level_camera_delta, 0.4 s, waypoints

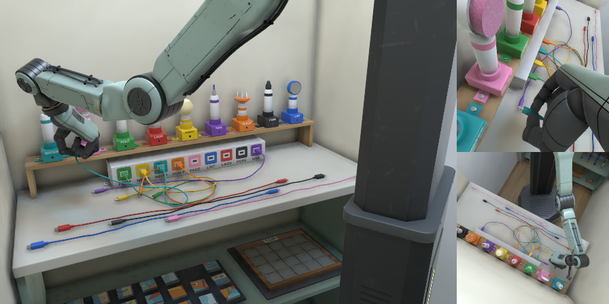R -438 400 1054, -35 93 14, 90 29 33, 0, tips 23 45 128, 25 67 130, 8 54 76, -13 51 67. Base. Camera 533, -1 35 94, 100 2 0

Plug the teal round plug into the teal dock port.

R440518486494490507501t504524486i505477485m500500500r500500500 B500500500
